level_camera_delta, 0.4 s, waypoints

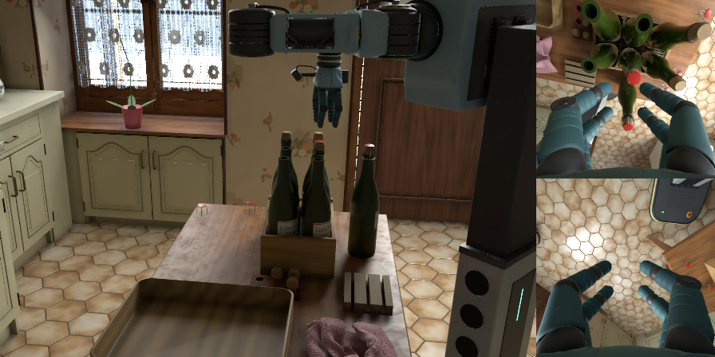R 604 331 1752, 0 100 0, -69 0 -72, 33, tips 19 -25 131, 19 25 131, -19 25 131, -19 -25 131. L 150 343 1389, 0 100 0, -10 0 99, 32, tips 18 24 131, 19 -24 131, -19 -25 131, -19 24 131. Base. Camera 724, 0 34 94, 100 -1 0

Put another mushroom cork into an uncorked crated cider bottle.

R499500500500500500499t500499500i500500500m500501500r500500500 L499500500500500500501t500500500i500500500m500501500r500500500 B500501600
